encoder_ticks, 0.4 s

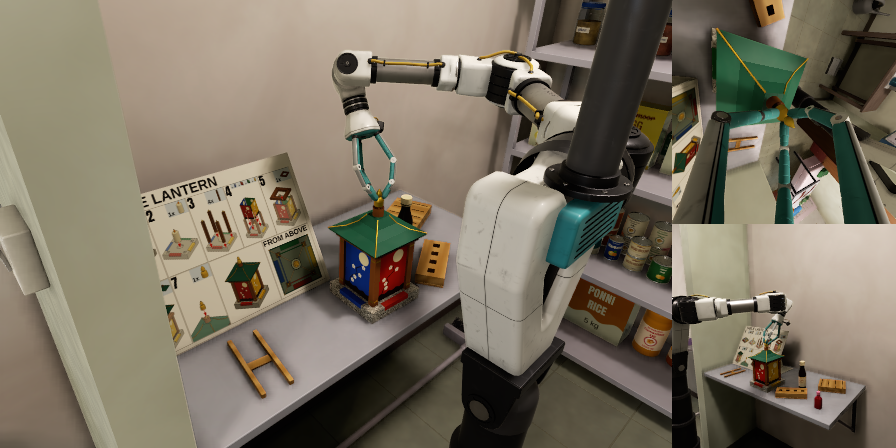R joints 96 45 -93 88 124 -108 -113, 484 -233 294, -54 16 -83, -78 28 56, 12, tips 0 -14 198, 10 7 198, -9 6 199. Torso joints 523. Base. Camera -193 528 808, 63 -59 -50, -68 -74 1
3137,2558,992,3045,3460,821,764,12,0,-14,198,10,7,198,-9,6,199,523,0,0,2048

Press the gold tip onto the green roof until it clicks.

3138,2559,994,3047,3460,819,766,35,0,12,187,-24,-16,178,25,-16,179,523,0,0,2048
